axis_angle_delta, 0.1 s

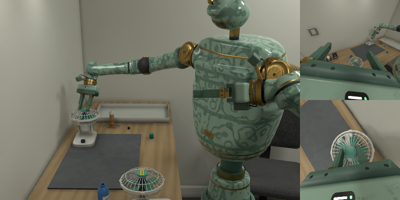R 422 -655 980, 43 30 -86, 56 -83 -1, 38. L 435 286 1306, 46 -87 -17, -88 -41 -24, 110. Camera 1042 944 1579, -51 -80 -31, -84 54 0

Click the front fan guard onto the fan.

right position: 0.0 -0.1 0.1; rotation: -0.26 0.88 -0.40 0.3; gripper: 0.0
left position: 0.0 0.0 0.0; rotation: 0.05 -0.23 0.97 0.1
